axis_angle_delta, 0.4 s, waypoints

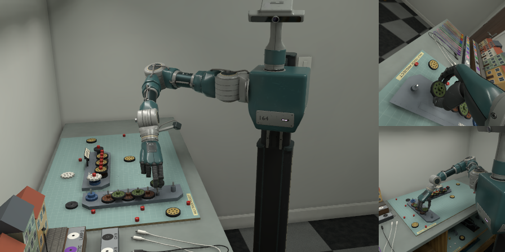R 359 -339 79, 0 0 -100, 86 50 0, 44, tips 15 16 125, 24 75 126, 6 75 125, -10 41 59, -21 41 53. Base. Camera 1489 213 702, -89 -34 -32, -35 94 -1

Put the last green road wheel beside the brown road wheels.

position: 0.0 0.0 -0.5; gripper: 2.9; thumb: 0.0 0.6 -0.1; index: 0.0 -0.4 -0.1; middle: 0.0 -0.1 -0.1; ring: -0.1 0.0 0.0; little: 0.1 -0.1 0.1
base: 0.0 0.0 0.0
